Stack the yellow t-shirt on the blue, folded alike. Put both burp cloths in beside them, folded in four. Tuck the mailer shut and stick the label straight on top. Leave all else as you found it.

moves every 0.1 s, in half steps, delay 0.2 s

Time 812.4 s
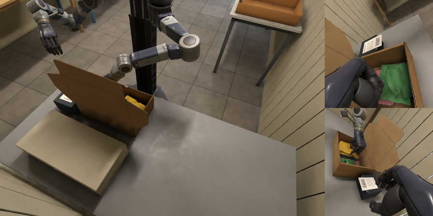C554 R366657453515595473545469417040t515520624i521574626m504574625r487575622l472577609e354668543 L435690410500600500600500496000t521456580i517453624m506457575r490460566l478461560e536622416

L504516517499530501500
L504522514497524500500
L502530513497518500500
L501534511496516502500
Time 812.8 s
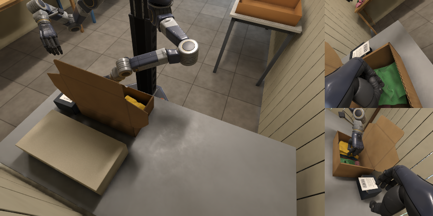C554 R366657453515595473545469417040t515520624i521574626m504574625r487575622l472577609e354668543 L436694414500600499597500475000t521456580i517453624m506457574r490460566l478461560e535628416

L501532511496516502500
L501532511496514502500e490516499
L500532508496512502500
L500524506496508502500
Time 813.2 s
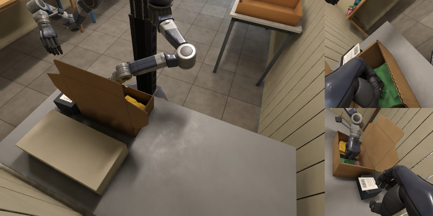C554 R366657453515595473545469417040t515520624i521574626m504574625r487575622l472577609e354668543 L435702416498600496593500462000t521456580i517453624m506457574r490460566l478461560e534633417

L500518503
L501516501497500500500
L503516500496500502500
L501516501
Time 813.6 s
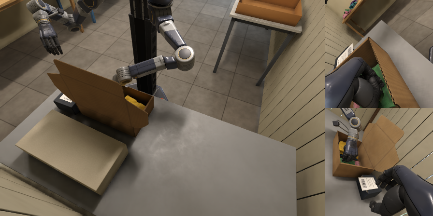C554 R366657453515595473545469417040t515520624i521574626m504574625r487575622l472577609e354668543 L435707416497600494592500460000t521456580i517453624m506457574r490460566l478461560e533636417

L501514501496500502500
L501508499496500502500
L500502494496500502500
L500500492495500503500
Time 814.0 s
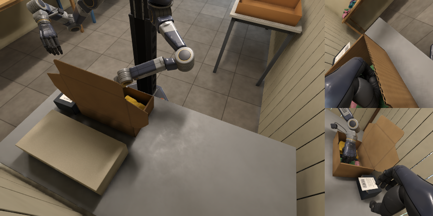C554 R366657453515595473545469417040t515520624i521574626m504574625r487575622l472577609e354668543 L435710415496600491592500460000t521456580i517453624m506457574r490460566l478461560e533638418

L500500492495500503500
L500500492495500503500
L498498493495500503500
L498498493495500503500
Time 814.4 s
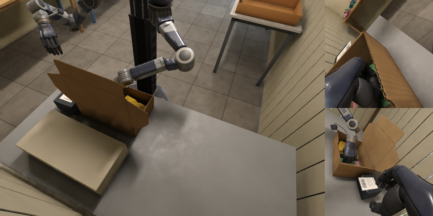C554 R366657453515595473545469417040t515520624i521574626m504574625r487575622l472577609e354668543 L435710413494599487592500460000t521456580i517453624m506457574r490460566l478461560e534639418

L498500493494500500500
L500500492494500500500
L500498492495500503500
L500496492495500503500
